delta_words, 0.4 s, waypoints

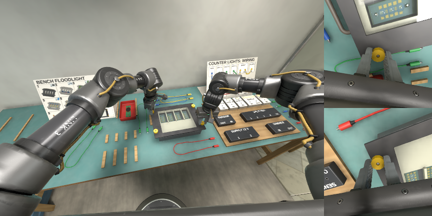R 248 591 421, 0 100 1, -100 0 -6, 23. L -67 592 511, 0 100 0, -29 0 -96, 23. Base. Camera 1532, 0 74 67, 100 0 0

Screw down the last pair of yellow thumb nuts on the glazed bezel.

R right 0 cw 6 open 14 L up 1 away 1 cw 6 open 14 B500500500
